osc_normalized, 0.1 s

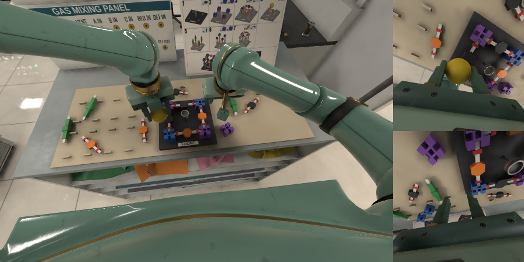R 452 -116 983, 37 -1 -93, 1 100 0, 37. L 409 80 989, 1 0 -100, 26 -97 0, 50. Base. Camera 120 -7 1389, 47 -5 -88, -11 -99 0

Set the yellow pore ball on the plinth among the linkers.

[0.028, -0.066, -0.038, 0.000, -0.118, -0.012, 0.32, 0.028, -0.134, 0.021, 0.004, 0.003, -0.099, 0.27, 0.000, 0.000, 0.000]
